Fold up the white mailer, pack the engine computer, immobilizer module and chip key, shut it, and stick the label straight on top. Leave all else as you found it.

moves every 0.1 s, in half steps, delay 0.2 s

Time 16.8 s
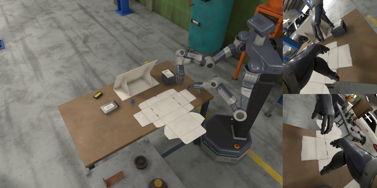C544 R579811611497600490502490400096t515488623i521606624m504606625r487607622l472604602e647790648 L605814577486598510579517441096t515512623i521394624m504394625r487393622l472396602e676810506

R511512509492496497500e501502512
Re501502506
R504500500
hold
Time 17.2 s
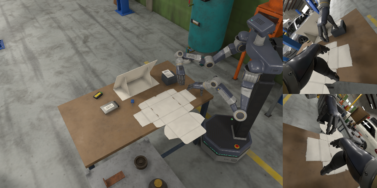C544 R581815614501598483506483402096t515488623i521606624m504606625r487607622l472604602e648792651 L605815577486599510579517441096t515512623i521394624m504394625r487393622l472396602e676810506

hold
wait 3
R504496502
R504496502500498500500
R504498500
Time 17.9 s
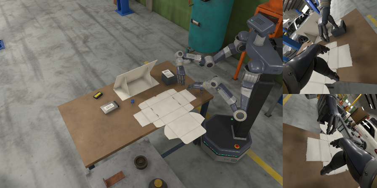C544 R582815614501599483506483402096t515488623i521606624m504606625r487607622l472604602e648792651 L605815577486599510579517441096t515512623i521394624m504394625r487393622l472396602e676810506

hold
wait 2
Li498500500m500512501r500507501l500501500
Li496500500m500543488r500533498l502518507
Li495500500m501558464r502561474l505549500
